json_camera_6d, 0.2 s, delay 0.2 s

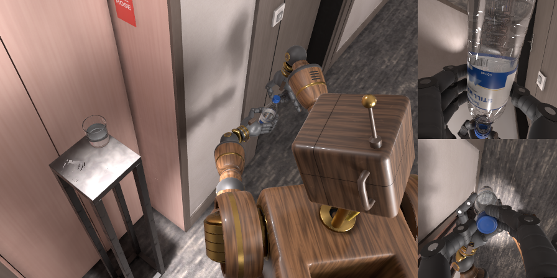R 280 -170 1599, -15 56 82, 91 40 -11, 27, tips 0 -23 145, 23 6 146, 0 21 146, -23 99 132. L 259 -105 1688, 75 -49 44, -65 -67 36, 50, tips 0 36 145, 23 -31 147, 0 -32 147, -23 -33 146. Camera 2295, 2 -61 -79
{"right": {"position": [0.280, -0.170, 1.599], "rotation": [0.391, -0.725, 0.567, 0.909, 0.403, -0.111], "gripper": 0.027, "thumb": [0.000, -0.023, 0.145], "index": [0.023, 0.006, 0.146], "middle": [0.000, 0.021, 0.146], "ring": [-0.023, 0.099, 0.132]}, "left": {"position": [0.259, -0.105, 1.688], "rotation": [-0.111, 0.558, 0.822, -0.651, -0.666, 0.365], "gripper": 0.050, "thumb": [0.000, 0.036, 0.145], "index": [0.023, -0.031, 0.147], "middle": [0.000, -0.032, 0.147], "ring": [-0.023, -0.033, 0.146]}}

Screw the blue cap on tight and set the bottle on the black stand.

{"right": {"position": [0.280, -0.170, 1.599], "rotation": [0.391, -0.725, 0.567, 0.909, 0.402, -0.111], "gripper": 0.011, "thumb": [0.000, -0.006, 0.139], "index": [0.023, -0.004, 0.141], "middle": [0.000, 0.006, 0.142], "ring": [-0.023, 0.087, 0.140]}, "left": {"position": [0.259, -0.105, 1.687], "rotation": [-0.113, 0.558, 0.822, -0.650, -0.667, 0.364], "gripper": 0.035, "thumb": [0.000, 0.013, 0.139], "index": [0.023, -0.019, 0.144], "middle": [0.000, -0.019, 0.144], "ring": [-0.023, -0.021, 0.144]}}
